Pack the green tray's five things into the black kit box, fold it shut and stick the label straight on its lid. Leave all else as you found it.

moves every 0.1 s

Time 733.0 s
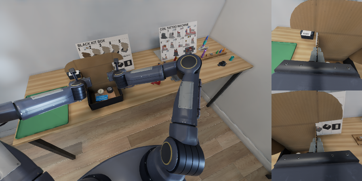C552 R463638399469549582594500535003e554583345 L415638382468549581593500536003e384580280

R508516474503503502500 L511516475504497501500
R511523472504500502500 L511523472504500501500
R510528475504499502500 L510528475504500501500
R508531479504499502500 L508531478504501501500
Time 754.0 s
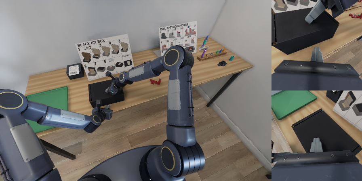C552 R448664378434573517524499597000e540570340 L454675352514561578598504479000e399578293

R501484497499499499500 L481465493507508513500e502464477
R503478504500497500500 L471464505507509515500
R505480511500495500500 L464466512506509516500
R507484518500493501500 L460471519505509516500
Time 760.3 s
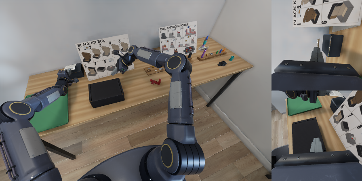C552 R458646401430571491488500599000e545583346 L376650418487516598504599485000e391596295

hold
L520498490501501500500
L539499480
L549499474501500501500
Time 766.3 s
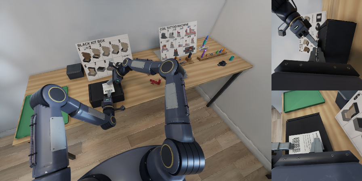C552 R448664395429570491488500599000e540591350 L455661374488509599501600491006e421590310

L505499483
L504499483
L505497479
L506495478
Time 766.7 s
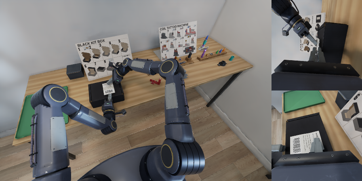C552 R448664395429570491488500599000e540591350 L457661367488509599501600491006e422590310

L505496485
L502498494
hold
hold
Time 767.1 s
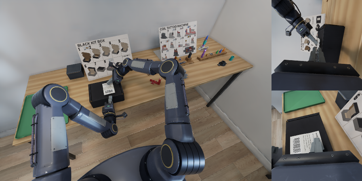C552 R448664395429570491488500599000e540591350 L458660363488509599501600491006e422590310

R500495498501500499528 L493496487498500499527
R501489496 L486493475496500498500
R503488483 L483491468495499498500e486482489
R505494469500500500500 L483491468495499498500e485481488
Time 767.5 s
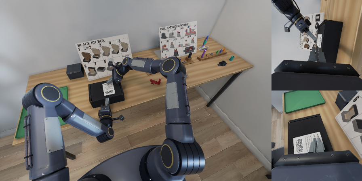C552 R448661392430571492488500599011e542587348 L454658355488514598503599486016e418585307

R506500465 L483491469495500498500e485482487
R505503470 L483491470494500498500e482482484
R503508482 L484491470494500499500e484482484
R501511493 L484492471495500499500e486484484
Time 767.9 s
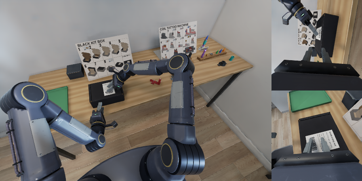C552 R450663381430571492488499599028e548583346 L447655342489523597506597477033e411577301

R500508499 L490495482497500499500
R500502499
R500495499
R497489496
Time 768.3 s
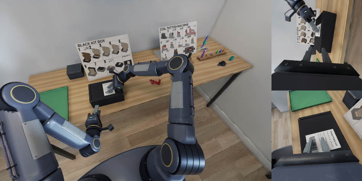C552 R450664381430571492488500599028e547584347 L444654338489526596507596475033e409574298

R487489488
R480497481
R484507486
R494512495
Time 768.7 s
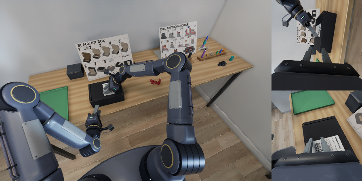C552 R444663376430571492488500599028e544581346 L444653338489526596507597475033e409574298

R500509499
R501502499
R501496500
R500489503
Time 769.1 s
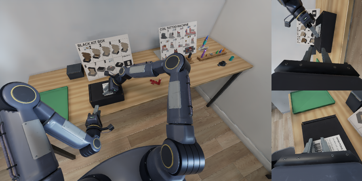C552 R444664376430571491488500599028e543582346 L444654338489526596507597475033e409574298

R495488516
R491494528e487515506
R489500534
R491503530
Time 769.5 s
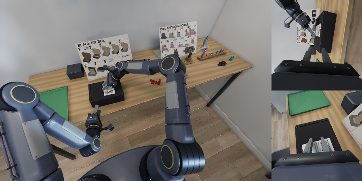C552 R441661386430571491488500599028e539586348 L444653338489526596507597475033e409574298

R495507517
R499511505
R500508499
R501502499
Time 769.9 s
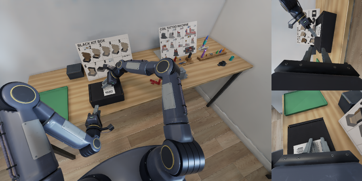C552 R439664391430571492488500599028e536590349 L444653337489526596507597475033e409574298

R501496499 L500500499
R504489500
R516488504
R529494507
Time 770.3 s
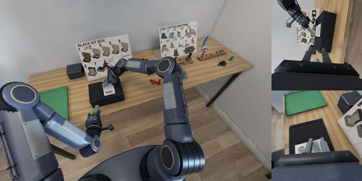C552 R442661391430571492488500599028e538588349 L444653337489526596507597475033e409574298

R535500510
R529503508
R517508504
R506511500
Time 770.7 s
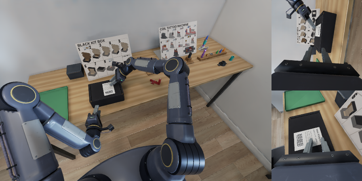C552 R453662395430571492488500599028e545589348 L444653337489526596507597475033e409574298

R500508499
R500502499
R500495498
R501489495
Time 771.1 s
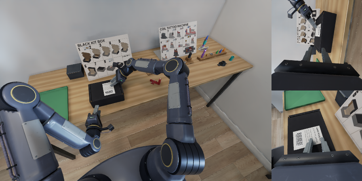C552 R454664395430571491488500599028e545589349 L444653337489526596507597475033e409574298

R505488482e512487495
R509494469
R511500465
R509503468
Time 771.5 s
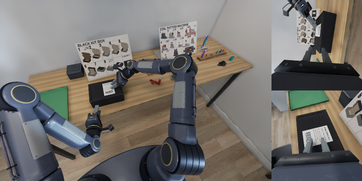C552 R457661385430571492488499599028e552582346 L444653337489526596507597475033e409574298

R506508481
R502511493
R500508499
R500503499
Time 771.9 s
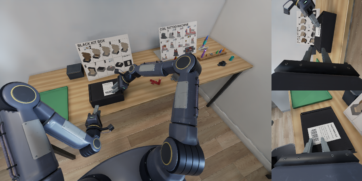C552 R458664380430571492488500599028e554582345 L444653338489526596507597475033e409574298

hold
hold
R500492499
R502481500500500499527
R510471507
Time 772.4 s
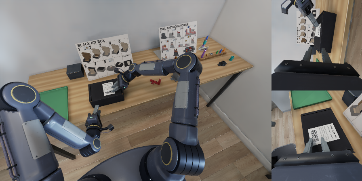C552 R459661380430571491488500599028e554580344 L444654337489526596507597475033e409574298

R521469514
R530468521e516492492
R534468525
R535469525
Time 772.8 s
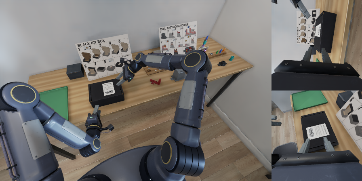C552 R470648388430571492488500599055e560575340 L444653337489526596507597475033e409574298

R533470524
R522480515
hold
hold
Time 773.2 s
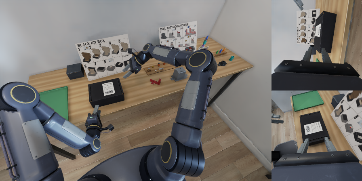C552 R479640395430571492488500599055e562573338 L444653337489526596507597475033e409574298

hold
hold
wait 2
R499499498
hold
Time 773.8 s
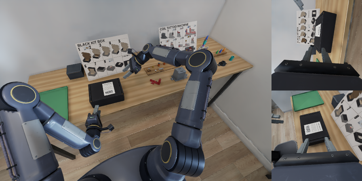C552 R479640395430571492488500599055e562573338 L444653337489526596507597475033e409574298

hold
hold
hold
hold
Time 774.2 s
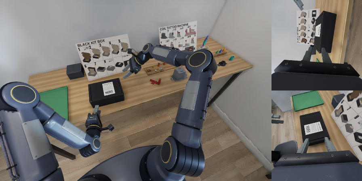C552 R479640395430571492488500599055e562573338 L444653337489526596507597475033e409574298

hold
hold
hold
hold
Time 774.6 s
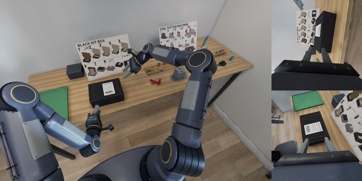C552 R479640395430571492488500599055e562573338 L444653337489526596507597475033e409574298

done
